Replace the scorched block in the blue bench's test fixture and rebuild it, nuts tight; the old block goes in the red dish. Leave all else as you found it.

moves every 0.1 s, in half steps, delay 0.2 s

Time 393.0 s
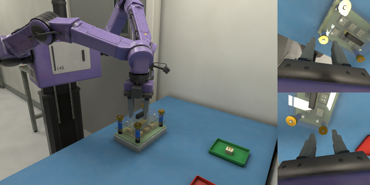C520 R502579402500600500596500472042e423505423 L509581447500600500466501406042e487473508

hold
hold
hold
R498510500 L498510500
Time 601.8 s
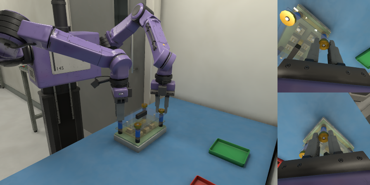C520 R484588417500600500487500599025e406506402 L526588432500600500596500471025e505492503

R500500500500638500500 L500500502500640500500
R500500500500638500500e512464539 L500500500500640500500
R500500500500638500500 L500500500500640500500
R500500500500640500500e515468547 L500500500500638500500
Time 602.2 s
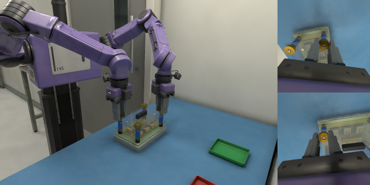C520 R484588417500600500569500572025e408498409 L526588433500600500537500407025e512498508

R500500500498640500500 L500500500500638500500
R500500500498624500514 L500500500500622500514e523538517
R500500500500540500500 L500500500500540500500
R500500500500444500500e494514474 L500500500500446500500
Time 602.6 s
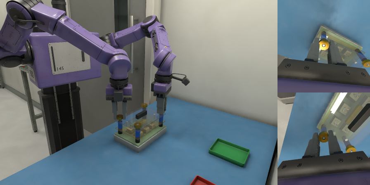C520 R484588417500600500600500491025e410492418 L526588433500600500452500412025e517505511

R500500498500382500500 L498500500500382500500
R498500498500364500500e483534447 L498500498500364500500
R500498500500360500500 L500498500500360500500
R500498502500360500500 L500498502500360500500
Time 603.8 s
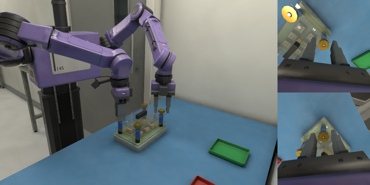C520 R484588417499600500456500590039e406507402 L526588433500600500600500504039e504491502

R500502500500362500500e491548479 L500500500500362500500
R500500500500362500500 L500498500500360500500
R500502500500360500500e495546486 L500500500500360500500
R500500500500360500500 L500500500500362500500
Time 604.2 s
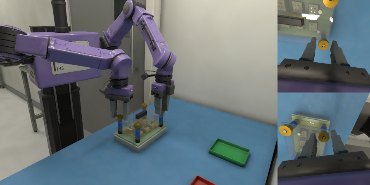C520 R484588417500600500402500521039e404516397 L526588433500600500559500581039e495487496

R500500500498360500500e497544490 L500500500500362500500e462498474
R500500500500378500461 L500500500500378500461
R500500502500460500500 L500500500500460500500
R500500502500554500500e498484502 L500500500500554500500
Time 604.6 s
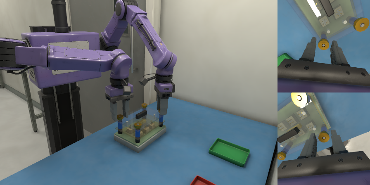C520 R484588417500600500422500437038e404523395 L526588433500600500474500597039e487486490

R500500502500618500500 L500500500500618500500
R500500502500638500500e501462508 L500500502500638502500
R500500502500640500500 L500500502500640502500
R500500502500640500500e503460512 L500500500500640500500
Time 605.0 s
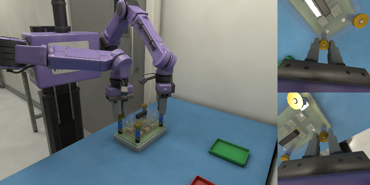C520 R484588417500600500406500465025e404523395 L526588433500600500506500600025e488486491

R500500502500640500500 L500500500500640500500
R500500502500640500500e507458518 L500500500500640502500
R500500502500638500500 L500500500500638502500
R500500502500634500500e509460523 L500500502500634500500
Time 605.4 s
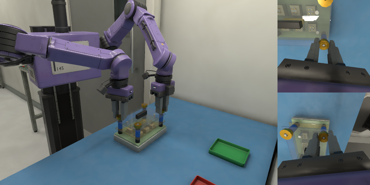C520 R484588417500600500414500552025e404515398 L526588433500600500582500557025e497488497

R500500500500606500500 L500500502500606500500
R500500500500574500500 L500500500500574500500
R500500500500554500500 L500500500500552500500
R500500500500548500500 L500500500500546500500
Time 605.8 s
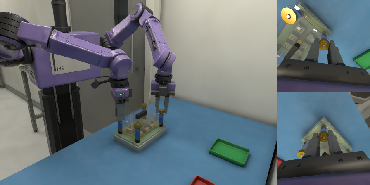C520 R484588417500600500475500597025e405507402 L526588433500600500599500483025e504491502

R500500500500546500500e503488508 L500500502500546500500
R500500502500550500500 L500500502500552500500e521516513
R500500502500578500500 L500500502500580500500
R500500502500610500500e510466531 L500500502500610500500
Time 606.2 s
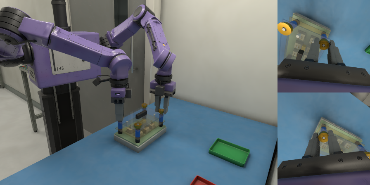C520 R484588417500600500506500600025e406504404 L526588433500600500589500454025e507493504

R500500502500632500500 L500500502500630500500
R500500502500638500500e515464541 L500500500500638500500
R500500502500640500500 L500500500500640500500
R500500502500640500500e517470545 L500500500500640500500
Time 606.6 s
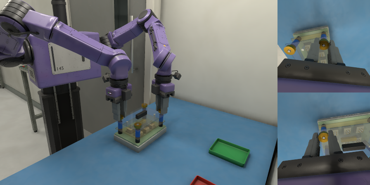C520 R484588417500600500569500572025e408498409 L526588433501600500538500407025e512498508

R500500502500640500500 L500500500500638502500
R500500500500622500514 L500500500500622502514e523538515
R500500500500538500500 L500500500500540500500
R500500500500446500500 L500500500500446500500
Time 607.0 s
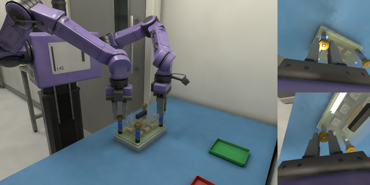C520 R484588417500600500600500491027e410492417 L526588433500600500452500413025e517505511

R498500500500382500500e485528453 L498500500502382500500
R498500498500364500500 L498500498500362500500
R500500498500360500500 L498500500500360500500e475466482
R502500500500360500500 L500500500500360500500
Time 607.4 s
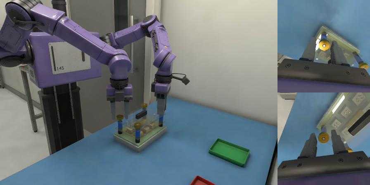C520 R484588418500600500597500523039e410493417 L526589433500600500482500402039e517504511

R502500502500360500500e487542455 L500500502500362500500
R500500500500362500500 L500498500500362500500
R498500498500362500500e486546461 L500498500500360500500
R498500498500362500500 L500498500500360500500
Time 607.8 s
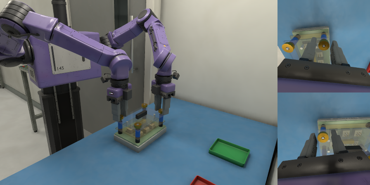C520 R484588418500600500542500591039e408500408 L526589433500600500565500424039e512497507

R500500500500360500500e490546469 L500500500500360500500
R500500500500360500500 L500500500500362500500
R500500500500360500500e492546475 L500500500500362500500e460480471
R500500500500362500500 L500498500500362500500
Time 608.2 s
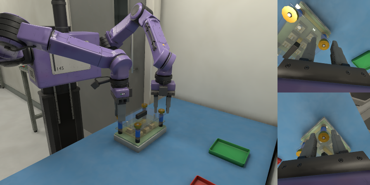C520 R484588417500600500456500590039e405508401 L526589433500600500600500504039e504491502

R500500500500362498500e495544482 L500500500500360500500
R500500500500362498500e495544484 L500500500500360500500
R500500500500360500500 L500500500500360500500
R500500500498360500500e499544490 L500498500500362500500
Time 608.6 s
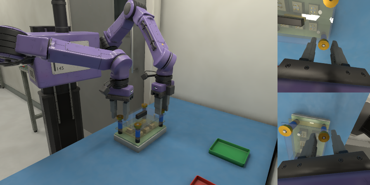C520 R484588417500600500402500521039e404516397 L526589433500600500559500581039e496488496

R500500500498360500500 L500498500500362500500
R500500502500370500500e495542492 L500500500500370500500
R500500502500412500500 L500500500500412500500
R500500500500458500500 L500500500500458500500
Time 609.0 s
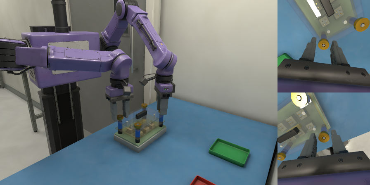C520 R484588417500600500422500437039e404524395 L526588433500600500474500597039e487486490

hold
hold
hold
R500500500500546500461 L500500500500546500461
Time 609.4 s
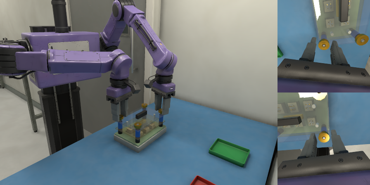C520 R484588417500600500444500417039e403527395 L526588433500600500447500585039e484487488

R500500500500590500500e502474504 L500500500500592500500
R500500502500620498500 L500500502500620500500
R500500502500626498500e502466506 L500500502500626500500
R500500502500628500500 L500500500500626500500
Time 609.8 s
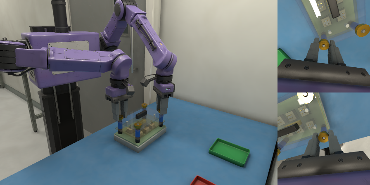C520 R484588417500600500419500442026e404525395 L526588433500600500480500598027e486486489

R500500502502628500500e503464510 L500500500500626500500
R500500502502626500500 L500500500500626502500e550512533
R500500502500626500500 L500500500500628502500
R500500502500626500500e507460518 L500500500500628502500
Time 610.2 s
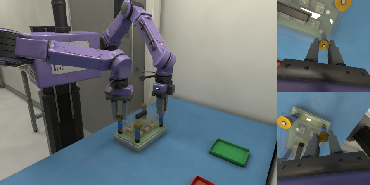C520 R484589417500600500402500520026e404518397 L526589433501600500558499582027e493487494

R500500502500628500500 L500500500500626502500
R500500502500628500500e507464520 L500500500500626502500
R500500502500626500500 L500500500500626500500
R500500502500626500500 L500500500498626502500
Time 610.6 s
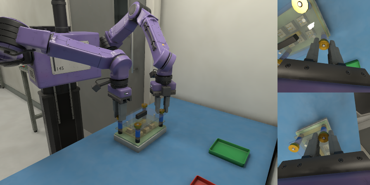C520 R484589417500600500447500585026e405510400 L526589433500600501599500513027e502490500

R500500502500626500500e510462529 L500500500500626502500
R500500502500626500500 L500500500500626502500
R500500502500626500500 L500500500500626500500e536534526
R500500502500626500500 L500500500500626502500
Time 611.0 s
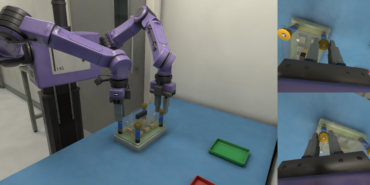C520 R484589417500600500526500597026e407503405 L526589433500600500578500437027e509495505

R500500500500626500500e512468537 L500500500500626502500
R500500500500626500500 L500500500500626502500
R500500500500626500500 L500500500500626500500
R500500500500628500500e515472545 L500500500500626500500
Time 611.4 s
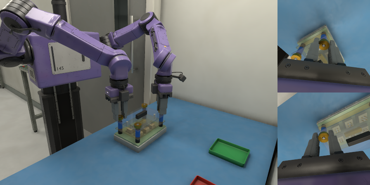C520 R484589417500600500588500547026e409496412 L526589433500600500507500400027e515501509

R500500500500612500513 L500500500500612500512
R500500500498536500500 L500500500500536500500e508514506
R500498500498450500500 L498500502500452500500
R500500500500392500500e487524457 L498500500500394500500
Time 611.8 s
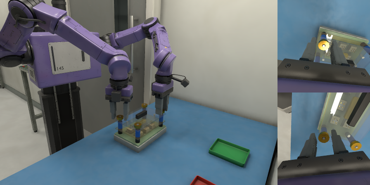C520 R484589417500600501597500475039e411491419 L527589433500600500438500422039e518507512

R500500498500376500500 L498500498500376500500
R498500498500374500500e485534451 L500500498500372500500
R500500500500374500500 L500500502500372500500
R500498500500372500500 L500498502500374500500e475470484
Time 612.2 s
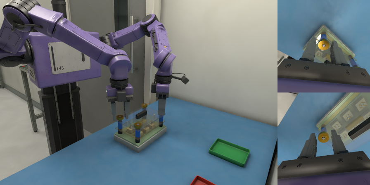C520 R484589417500600500593500537039e410494414 L526589432500600500496500400039e516503510

R500498500500372500500 L500498502500374500500
R500500500500374500500e488540465 L500500500500374500500
R500500500500374500500 L500500500500374500500
R500500500500374500500e490542469 L500500500500374500500
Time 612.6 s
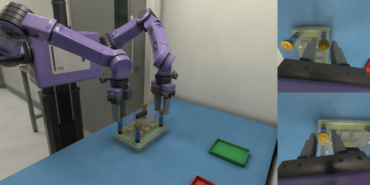C520 R484588417500600500536500593039e407501407 L526589433500600500570500429039e512497507

R500500500500374500500 L500498500500374500500
R500500500500374500500e492542475 L500498500500374500500
R500500500500374500500 L500500500500374500500
R500500500500374498500e493542480 L500500500500374500500
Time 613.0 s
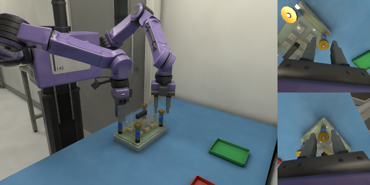C520 R484588417500600500457500590039e406508401 L526589433500600500600500502039e505492502

R500500500500374498500 L498500500500374500500
R498500500500374500500e493542484 L500498500500374500500e464488474
R498500500498374500500 L500500500500374500500
R500502500498374500500e495544488 L500500500500374500500
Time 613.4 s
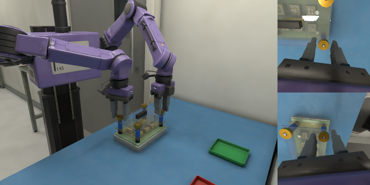C520 R484588417500600501405500531039e404516397 L526589433500600500567500574039e497488496

R502500500500374500500 L500500500500374500500
R500500500500374500500 L500498500500374500500
R500500500500388500461e494532494 L500498500500388500461
R500500502500464500500 L500500500500464500500
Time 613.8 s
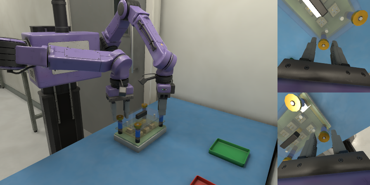C520 R484589417500600500412500452039e404523395 L526589433500600500491500600039e489486491

R500500502500550500500e500488502 L500500500500550500500
R500500502500608500500 L500500500500610500500
R500500502500626500500e500464506 L500500500500628500500
R500500502500630500500 L500500500500630500500
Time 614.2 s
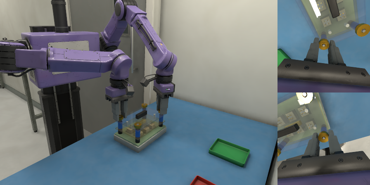C520 R484589417500600500418500443027e403525395 L526589433500600500480500598027e486486489

R500500502500630500500e503464510 L500500502500628502500
R500500502500630500500 L500500502500628502500
R500500502500628500500 L500500502500628502500
R500500502500628500500e505460516 L500500502500630502500e550520533
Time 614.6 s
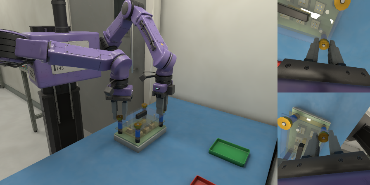C520 R484589417500600500402500522027e404518397 L526589433500600500559500580027e494487494

R500500502500630500500 L500500502500630500500
R500500502500630500500e507462520 L500500502500628500500
R500500502500628500500 L500500502500628500500
R500500502500628500500e508462527 L500500502500628502500
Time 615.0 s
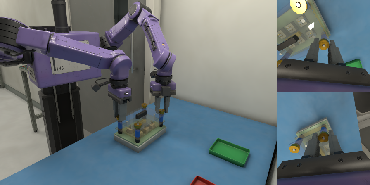C520 R484589417500600500450500587027e405511400 L526589432500600500600500510027e502490500

R500500500500626500500 L500500502500626500500
R500500500500612500500e510470527 L500500502500612500500
R500500500500596500500 L500500502500596500500
R500500500500586500500 L500500502500586500500
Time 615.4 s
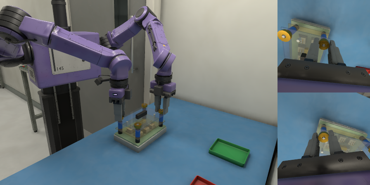C520 R484589417500600500529500596027e406503405 L526589432500600500576500434027e509495505

R500500500500582500500e511478523 L500500502500582500500e523526513
R500500500500582500500 L500500502500582500500
R500500500500582500500 L502500500500580500500
R500500500500582500500e510482527 L502500500500582500500
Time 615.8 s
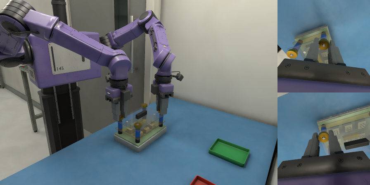C520 R484589417500600500576500565027e408498409 L526589433500600500529500404027e513499508

R500500500500580500500 L502500500500582500500
R500500500500580500500 L502500500500582500500
R500500500500580500500 L502500500500580500500
R500500500500582502500e510484529 L502500500500580500500
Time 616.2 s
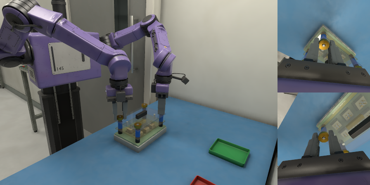C520 R484589417500600500598500518027e409494414 L526589433500600499476500403027e517504511

R500500500500578502500 L502500500500576500500e513524509
R500500500500552500500 L502500500500552500500
hold
L500500500500506500500
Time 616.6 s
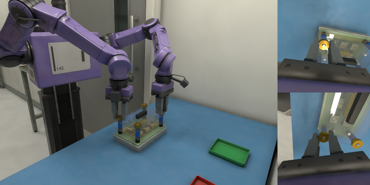C520 R484589417500600501595500468027e411491420 L526589433500600499433500426027e519508512

hold
hold
R500500500500456502512 L500500500500454500512
R500500500498412502500 L500500500500410500500
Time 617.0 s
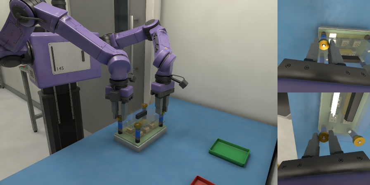C520 R484589417501600501593500463027e411491421 L526589433500600499428500431027e520509513

R500500500500382500500e487526455 L500500500500380500500e481470485
R500500500500378500500 L498500500502376500500
R500500500500376500500e485534451 L498500500502376500500
R500500500500376500500 L500500500500376500500
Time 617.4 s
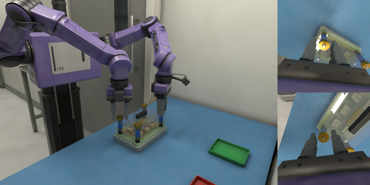C520 R484589417500600500599500517039e410493417 L527589433500600499475500403039e518505511

R500500500500376500500 L500500500500376500500e475468482
R500500500500376500500 L500498500500376500500
R500500500500376500500e488540465 L500498500500376500500
R498500500500378500500 L500500500500376500500
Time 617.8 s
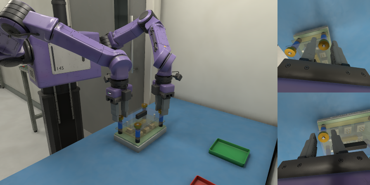C520 R484589417500600500557500582039e408499408 L526589433500600500552500415039e513499508

R498500500500378500500 L498500500500376500500
R500500500500376500500e492540473 L500498500500378500500e465476476
R500500500500376500500 L500498500500378500500
R500500500500376500500e493542478 L500500500500376500500
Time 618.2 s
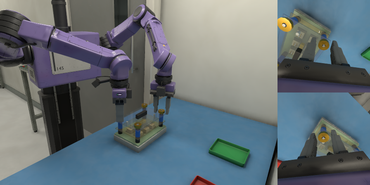C520 R484589417500600500481500598039e406506403 L526589433500600500598500478039e507493504

R500500500500376500500 L500500500500376500500
R500500500500376500500e491542481 L500500500500376500500
R500500500500378500500 L500500500500378500500
R500500500500390500461 L500498500500390500461
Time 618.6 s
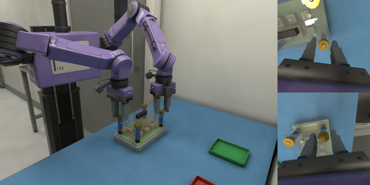C520 R484589417500600500416499554039e405513398 L526589433500600500584500554039e500489499

R500500500500452498500 L500498500500452500500
R500500500500522498500e500496500 L500500500500522500500
R500500500498570500500 L500500500500568500500
R500500500498584500500 L500500502500584500500
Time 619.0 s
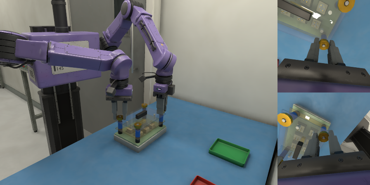C520 R484589417500600500400500506027e404519396 L526589433500600500546500589025e493487494

R500500500500586500500e503476510 L500500502500586500500e537512524
R500500500500586500500 L500500502500586500500
R500500500500586500500 L500500500500586500500
R500500500500494500500e500500500 L500500500500494500500
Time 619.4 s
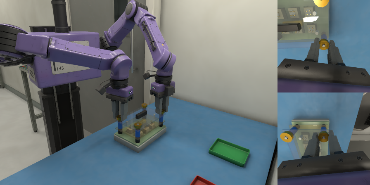C520 R484589417500600500416500555027e404515398 L526589433500600500584500555025e498488497

Re498514494
hold
hold
hold
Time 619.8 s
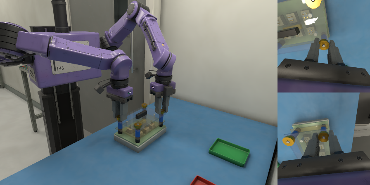C520 R484589417500600500419500559027e405514398 L526589433500600500587500550025e500489499

R500500500500532500500
R500500500500564500500
R500500500500500500500e500500500 L500500500500500500500
hold
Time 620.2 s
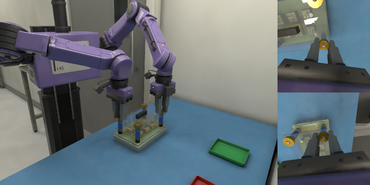C520 R484589417500600500425500566027e405514398 L526589433500600500586500551025e500489498

hold
hold
hold
R500500500500500500500 L500500500500502500500
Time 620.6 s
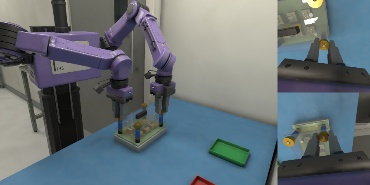C520 R484589417500600500421500562027e405513398 L526589433500600500586500551025e500489498

R500500500500510500500 L500500500500512500500
R500500500500520500500 L500500500500520500500
R500500500500520500500 L500500500500520500500
hold
hold
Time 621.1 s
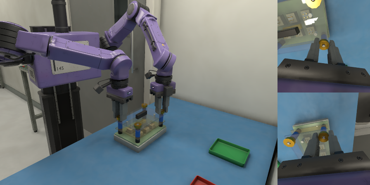C520 R484589417500600500424500565027e405513399 L526589433500600500588500547025e500489499

hold
R500500500500504500515 L500500500500504500517
hold
R500500500500502500500
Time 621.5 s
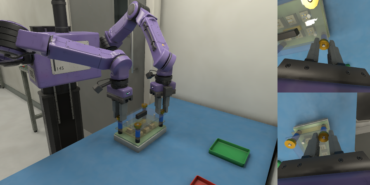C520 R484589417500600500427500568027e405512399 L526589433500600500590500543025e500489499

hold
R500490500 L500492500
R500476500 L500480500
R498450498 L500458502
